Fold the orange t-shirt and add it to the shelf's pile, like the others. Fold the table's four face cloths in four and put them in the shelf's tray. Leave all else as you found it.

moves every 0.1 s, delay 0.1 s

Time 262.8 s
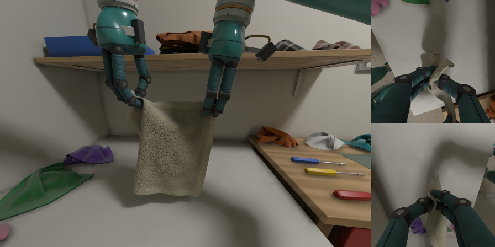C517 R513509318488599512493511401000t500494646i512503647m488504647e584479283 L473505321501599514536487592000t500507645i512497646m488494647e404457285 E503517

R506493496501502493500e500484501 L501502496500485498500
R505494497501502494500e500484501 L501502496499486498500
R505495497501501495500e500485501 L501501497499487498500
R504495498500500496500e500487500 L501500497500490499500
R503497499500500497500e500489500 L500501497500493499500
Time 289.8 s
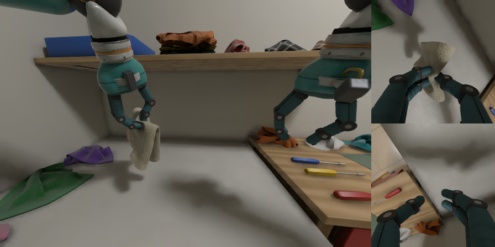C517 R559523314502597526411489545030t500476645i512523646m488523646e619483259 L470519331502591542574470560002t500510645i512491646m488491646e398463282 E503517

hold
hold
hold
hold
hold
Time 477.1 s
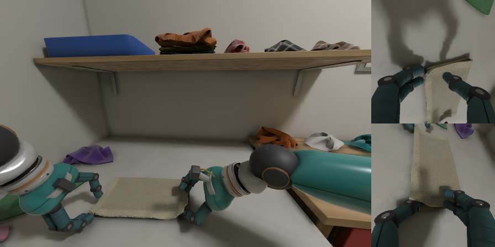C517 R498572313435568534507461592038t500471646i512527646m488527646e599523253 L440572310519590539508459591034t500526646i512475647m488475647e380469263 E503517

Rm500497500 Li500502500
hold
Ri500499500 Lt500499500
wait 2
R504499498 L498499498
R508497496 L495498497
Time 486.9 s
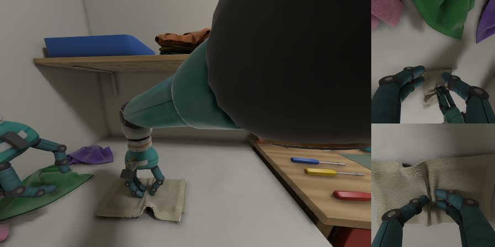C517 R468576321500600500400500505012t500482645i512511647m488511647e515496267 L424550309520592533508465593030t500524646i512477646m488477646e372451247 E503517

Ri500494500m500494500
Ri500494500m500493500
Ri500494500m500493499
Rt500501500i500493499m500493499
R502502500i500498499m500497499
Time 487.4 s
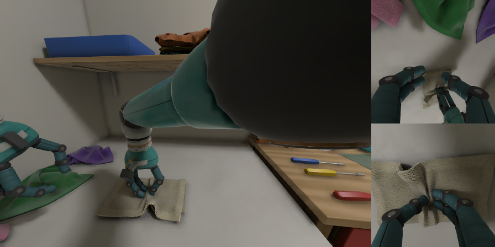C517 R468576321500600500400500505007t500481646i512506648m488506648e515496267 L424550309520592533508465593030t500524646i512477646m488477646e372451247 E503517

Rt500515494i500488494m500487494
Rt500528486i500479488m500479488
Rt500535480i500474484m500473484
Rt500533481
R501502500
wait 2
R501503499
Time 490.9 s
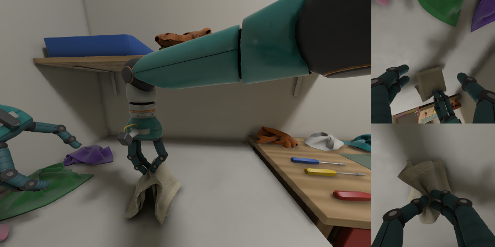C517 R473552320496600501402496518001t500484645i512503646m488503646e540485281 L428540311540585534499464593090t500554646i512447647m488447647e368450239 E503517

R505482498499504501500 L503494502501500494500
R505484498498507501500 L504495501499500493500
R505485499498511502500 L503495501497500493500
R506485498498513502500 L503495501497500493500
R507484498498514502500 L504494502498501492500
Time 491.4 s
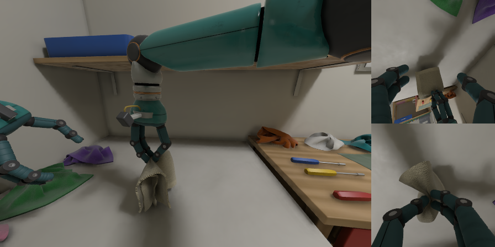C517 R476542319493600499405494532001t500485645i512503646m488502646e546481282 L430537312550580532495466594090t500554646i512447647m488447647e367452238 E503517

R506485498498514502500e512491503 L505495501497501492500
R506485499498514502500 L504495501497501492500
R507485498498514502500 L504495501497501492500
R507486498497514502500 L504495502497500492500
R508487498497513502500 L506495501497500492500
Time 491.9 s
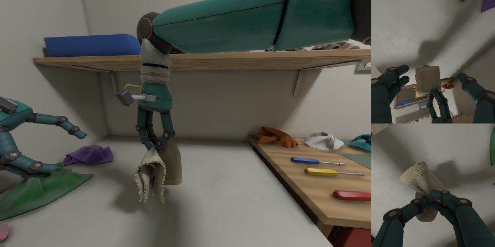C517 R479532322489599498417492556000t500485645i512502646m488502646e552475288 L432531317562573527491472596090t500554646i512447647m488447647e366452242 E503517

R508486498498513502500 L505495501497501492500
R508486498498514502500 L505496501497501492500
R507487498497514502500 L505496501498501493500
R508487498497514502500 L506496501497501493500
R509487498498514501500 L505496501497500492500e502501505
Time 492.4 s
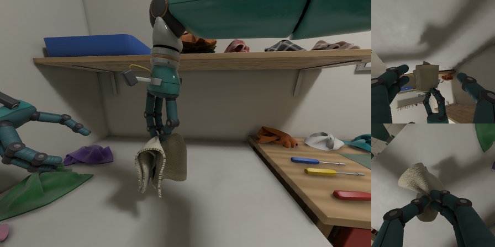C517 R483524321485599496435493575000t500485645i512502645m488501646e559473288 L435529317573565523489478597090t500554646i512447647m488447647e366455244 E503517

R509488497498514501500 L506496501497500492500e502502505
R509488497498513502500 L506496501498501492500
R509490498498513502500 L506499500497501492500
R509489498498514502500 L505497501497500492500
R509489497498514502500 L506496501497501492500
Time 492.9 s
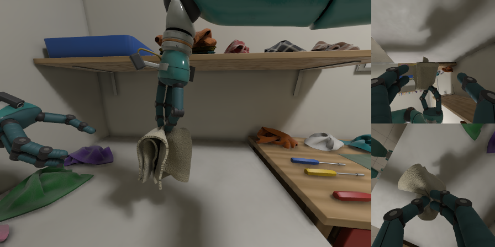C517 R489520316481598497457494590000t500486645i512502645m488501646e567474283 L439529313582554518487486598090t500554646i512447647m488447647e368460243 E503517

R510490497498514502500 L506498501497501493500
R510491498497513502500i500477486 L507498500497501493500
R510491498497513502500 L507498500497500492500
R511492497498514502500 L507498500497500492500
R511493497498514502500e516495498 L507498501498501492500
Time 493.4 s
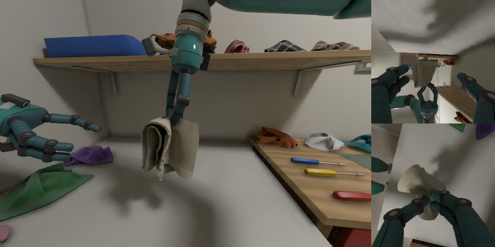C517 R494514314477597499482497598000t500486645i512502645m488501645e575473282 L443527313589543514487494599090t500554646i512447647m488447647e368464245 E503517

R510493497498513502500 L506499501498501493500
R509494497498511502500 L506499500498500493500
R507495498498509501500 L505498500498500494500
R505497499498507501500 L503500499498501496500
R503499499
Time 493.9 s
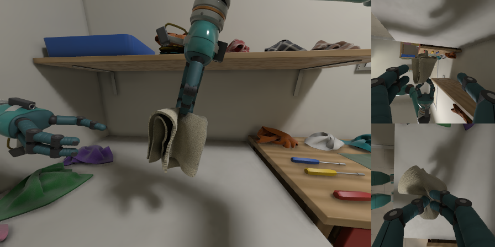C517 R498509317474597501503500600000t500486644i512502645m488500645e580469285 L445524317594532512488499599090t500554646i512447647m488447647e368465251 E503517

R501500500500501500500
hold
hold
hold
hold
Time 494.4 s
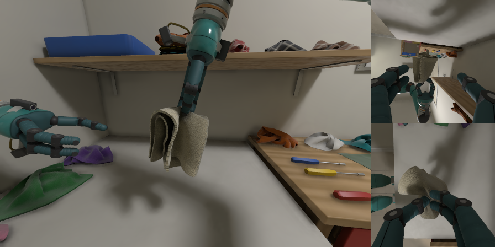C517 R499509317474597501505500600000t500486644i512502645m488500645e580469285 L445524317594531511488500599090t500554646i512447647m488447647e368465252 E503517

hold
hold
hold
hold
hold
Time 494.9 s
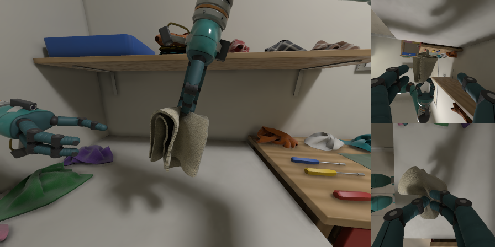C517 R499509317474597501505500600000t500486644i512502645m488500645e580469285 L445524317594531511488500599090t500554646i512447647m488447647e368465252 E503517

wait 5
R500499500499503500500 L501500500
R500499500499506501500 L502500500500499500500
R499499501498509501500 L503500499
R499499501497512501500 L503501499500499499500
R499498501497513501500 L504501499
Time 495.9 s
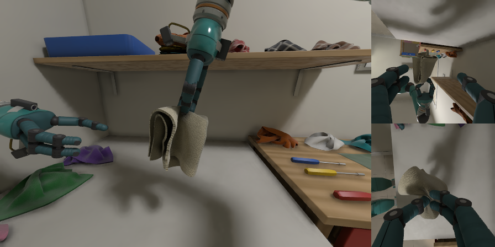C517 R499509317473596501515503599000t500486644i512501645m488500645e580469285 L446524317594531512487500599090t500554646i512447647m488447647e368466251 E503517

R499498502497514501500 L504500498500500499500
R499498502497514501500 L504499498
R499498501497514502500 L504500498500499499500
R499498501497514502500 L504500499
R499499501497514501500 L504500499
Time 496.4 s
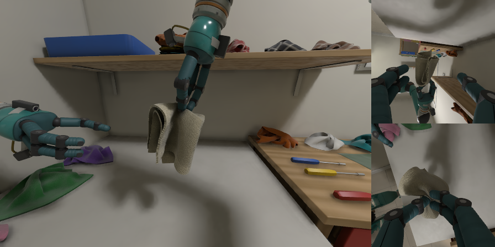C517 R498507318471596503540509591000t500486644i512501645m488500645e581469285 L448524316595529513486500599090t500554646i512447647m488447647e368466251 E503517

R499499502497514501500 L504500498500500499500
R499498502497514501500 L504500498
R499498501496515501500 L504500498500499499500
R499498501497515502500 L504500498
R499499501497514502500 L503501499
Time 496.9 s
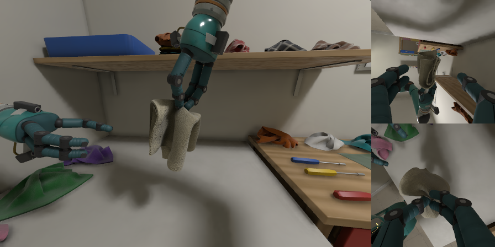C517 R497507319471596504563516576000t500487644i512501645m488500645e581469285 L451524315595527514485500599090t500554646i512447647m488447647e368467251 E503517

R499498502497514501500 L504500499500499499500
R498498502497513501500i500477486 L504500498
R498499501497512501500 L503500498
R499499500498510501500 L503500499501500499500
R500499500498507501500e501496499
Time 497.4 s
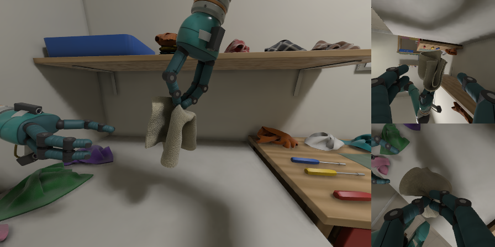C517 R496506320470595507579521558000t500487644i512501645m488499645e580468285 L453524315595526515484500599090t500554646i512447647m488447647e368467251 E503517

R500499501499504501500 L501500500500500500500
L500500500
hold
hold
hold
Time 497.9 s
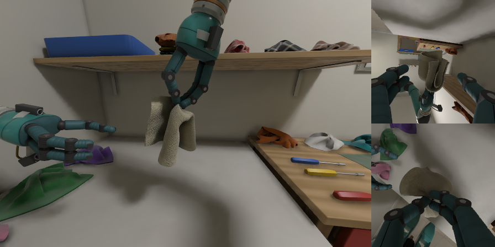C517 R497508316470595507582522554000t500487644i512501645m488499645e581469280 L454526311595526515484500599090t500554646i512447647m488447647e368469247 E503517

hold
hold
hold
hold
hold
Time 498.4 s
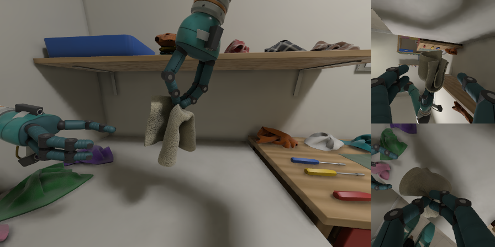C517 R497508316470595507582522554000t500487644i512501645m488499645e581469280 L454526311595526515484500599090t500554646i512447647m488447647e368469247 E503517

hold
hold
hold
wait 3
L503498501500500499500
L506495503
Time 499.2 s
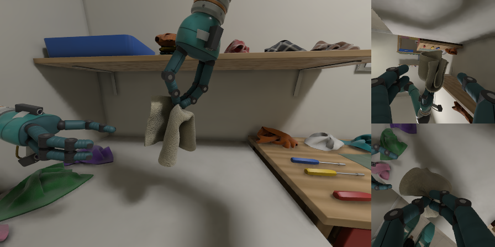C517 R497508316470595507581522554000t500487644i512501645m488499645e581469280 L454526311595526515484500599090t500554646i512447647m488447647e369469247 E503517

L510493504500500499500
L512491505500500498500
L514491506501500497500e504499508
L515491506501500497500
L516493506500500497500
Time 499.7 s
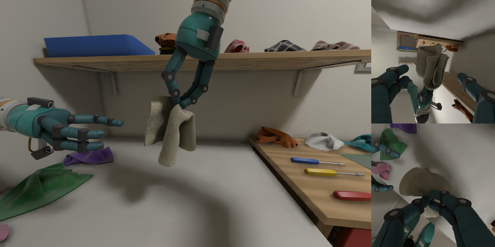C517 R497508316470595507581522554000t500487644i512501645m488499645e581470281 L460522313596522515484500599090t500554646i512447647m488447647e370470251 E503517

L516493506
L516496505500500498500
L516498504501500497500
L516500504
L517500504
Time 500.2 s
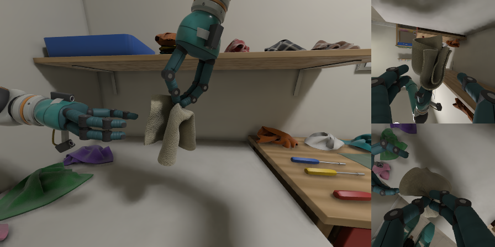C517 R496505320470595507581522554000t500487644i512501645m488499645e580467285 L468517320597517516484500599090t500554646i512447647m488447647e372470259 E503517

L517500503
L517502503
L518503503
L518503503
L517504502
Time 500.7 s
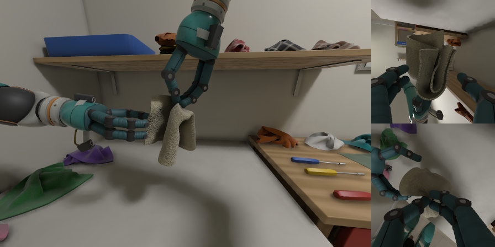C517 R496505320470595507581522554000t500487644i512501645m488499645e580467285 L478517322597517516484500599090t500554646i512447647m488447647e376474264 E503517

L515505502
L512505501
L509503501
L505502500
hold
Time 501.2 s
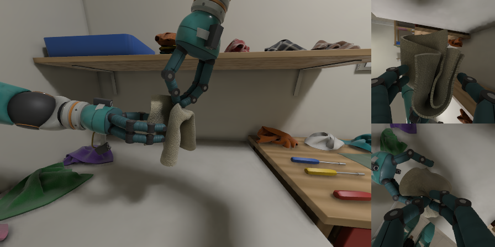C517 R496505320470595507581522554000t500487644i512501645m488499645e580467285 L485519323597517516484500599090t500554646i512447647m488447647e379476267 E503517

hold
hold
hold
hold
hold
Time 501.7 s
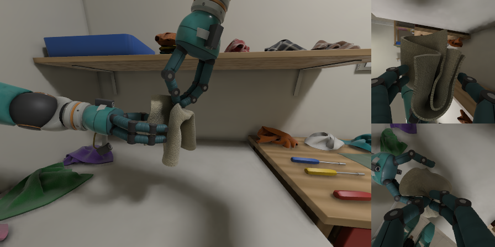C517 R496505320470595507581522554000t500487644i512501645m488499645e580467285 L485520323597517516484500599090t500554646i512447647m488447647e379476267 E503517

hold
hold
L498499500
L497499500
L495499500
L493499499
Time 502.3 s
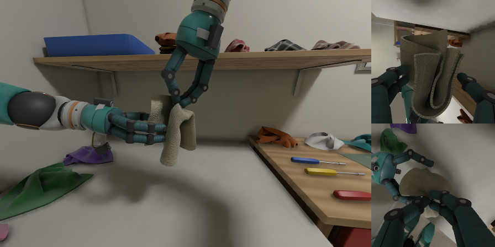C517 R496505320470595507581522554000t500487644i512501645m488499645e580467285 L484519322597517516484500599090t500554646i512447647m488447647e379476267 E503517

L492499499
L493499499
L494499499e499494498
L496499499
L498499500
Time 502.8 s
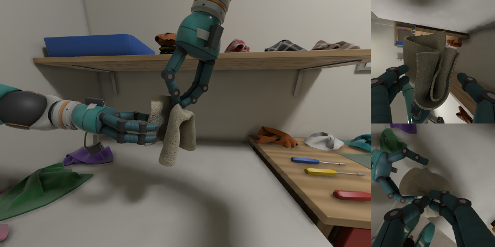C517 R496505320470595507581522554000t500487644i512501645m488499645e580467285 L480518322597517516484500599090t500554646i512447647m488447647e377474265 E503517

L499502500499500500500
hold
hold
hold
hold
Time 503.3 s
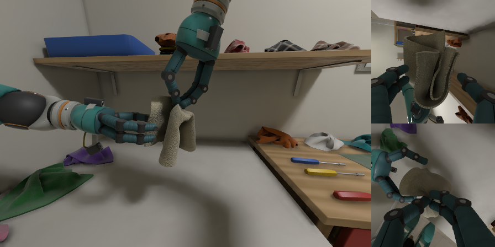C517 R497508316470595507581522554000t500487644i512501645m488499645e581469280 L481521318597517516484500599090t500554646i512447647m488447647e378476261 E503517

hold
Lt500497500i500502500m500503500
Lt500488500i500511500m500511500
Lt500488500i500512500m500512500
Li500512500m500512500
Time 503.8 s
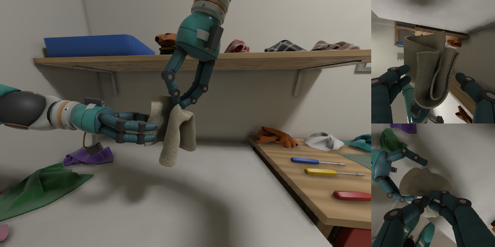C517 R497508316470595507581522554000t500487644i512501645m488499645e581469280 L481521318597517516484500599073t500546646i512455647m488455647e378476261 E503517

Lt500495500i500512500m500512500
Lt500497500i500512500m500512500
Lt500496500i500512500m500512500
Lt500490500i500512500m500512500
Lt500488500i500505500m500505500
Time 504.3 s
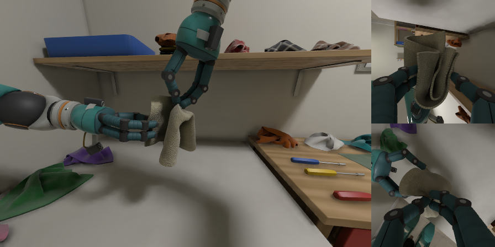C517 R497508316470595507582522554000t500487644i512501645m488499645e581469280 L481521318597517516484500599050t500538646i512471647m488471647e378476261 E503517

Lt500488500i500505500m500505500
Lt500496499i500504499m500504499
Lt500484495i500516496m500516496
Lt500473489i500525492m500525492
Lt500474489i500522492m500522492
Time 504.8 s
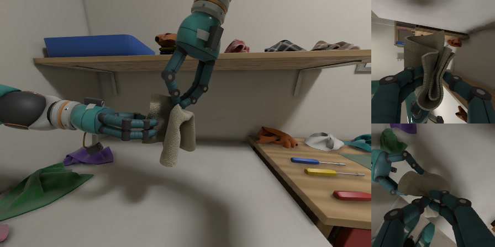C517 R497508316470595507582522554000t500487644i512501645m488499645e581469280 L481521318597517516484500599013t500517642i512487644m488487644e378476261 E503517

Lt500486495i500513496m500513496
Lt500496500i500506500m500505500
Lt500501502i500502501m500502501
Lt500502502i500501501m500500501
Lt500502502i500500501m500500501
Lt500503501i500499501m500500501
Lt500503501i500499501m500499501
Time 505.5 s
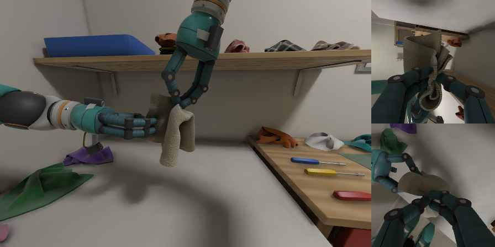C517 R497508316470595507581522554000t500487644i512501645m488499645e581469280 L481521318597517516484500599008t500516644i512490645m488491645e378476261 E503517

Lt500502501
Lt500502501m500499501
Li500499501
hold
hold
hold
Lt500501501
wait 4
L502500500
L503500500
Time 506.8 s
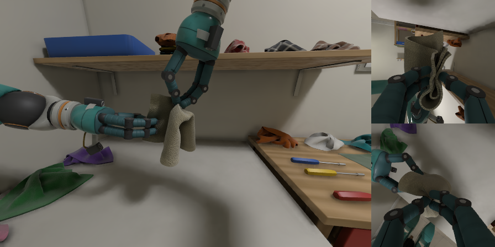C517 R497508316470595507582522554000t500487644i512501645m488499645e581469280 L481521318597517516484500599013t500520646i512489646m488489646e378476261 E503517

L505501501
L507501501
L508502501
L508501501
L506501501
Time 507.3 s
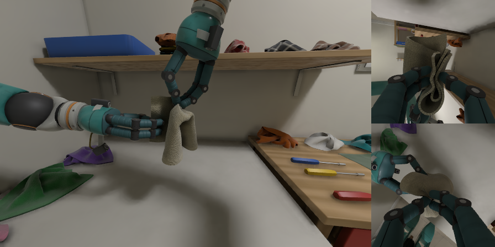C517 R497508316470595507582522554000t500487644i512501645m488499645e581469280 L485522318597517515484500599013t500520646i512489646m488489646e380478263 E503517

L504501501
hold
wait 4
Lt500497499i500503499m500502499
Lt500495498i500504499m500504499
Lt500495498
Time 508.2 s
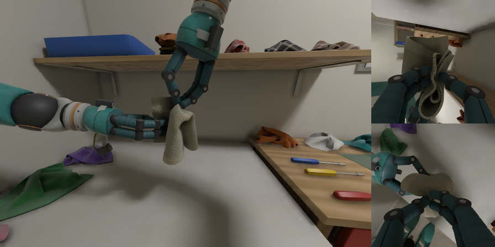C517 R497508316470595507582522554000t500487644i512501645m488499645e581469280 L486522319597517516484500599010t500518645i512491646m488490646e380478264 E503517

Li500503499
Lt500497499
Lm500502500
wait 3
Lm500502499
hold
hold
Li500502500
Rt500526485i500481489m500483489
Rt500511494i500499497m500501497
Rt500491500i500519501m500521501
Rt500484502i500525502m500525502
Rt500481502i500526501m500530502
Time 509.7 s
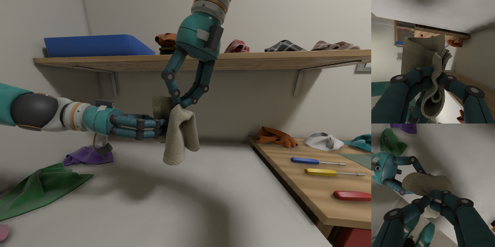C517 R497508316470595507582522554006t500485643i512510645m488507644e581469280 L486522319597517516484500599006t500516644i512493646m488493645e380478264 E503517

Rt500488501i500516500m500517501
Rt500496500i500506500m500508500
Rm500501500
Ri500499500
Ri500499500
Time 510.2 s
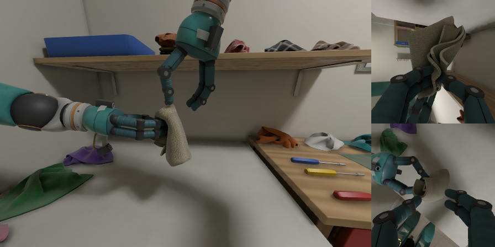C517 R497508316470595507582522554042t500470645i512529647m488529646e581469280 L486522319597517516484500599006t500516644i512493646m488493646e380478264 E503517

hold
hold
hold
hold
hold
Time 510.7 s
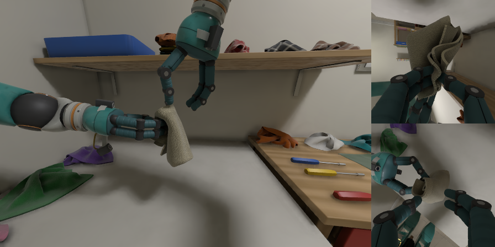C517 R497508316470595507582522554041t500470645i512528646m488529646e581469280 L486522319597517516484500599006t500516644i512493646m488493646e380478264 E503517

hold
hold
hold
R501494499500499500500
R501488499500498500500
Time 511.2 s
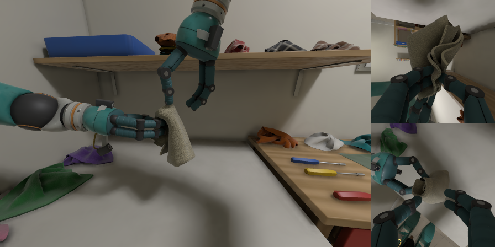C517 R497508316470595507581522554041t500470645i512528646m488529646e581469280 L486522319597517516484500599006t500516644i512493646m488493646e380478264 E503517

R503481499501498499500
R504477498501497499500
R506476497501496500500
R507478497501496500500
R509485497501496500500
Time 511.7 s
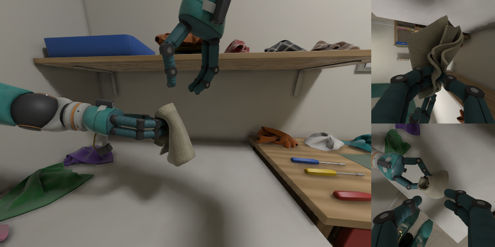C517 R500496315470595507578520559041t500470645i512528646m488529646e582463280 L486522319597517516484500599006t500516644i512493646m488493646e380478264 E503517

R510491498502495500500
R512497497502492500500
R514499497503489500500
R516501496503488501500
R519501496504488501500
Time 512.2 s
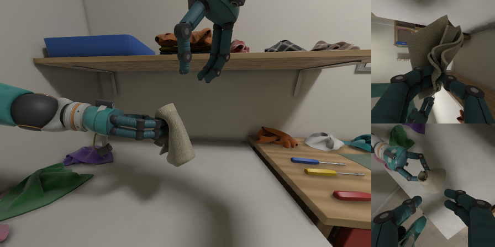C517 R506493313469595507569518571041t500470645i512528646m488529646e589464277 L486522319597517516484500599006t500516644i512493646m488493646e380478264 E503517

R521501496504488501500
R522501496503489501500
R524503495503489501500
R526503495504488500500
R526503496504489500500
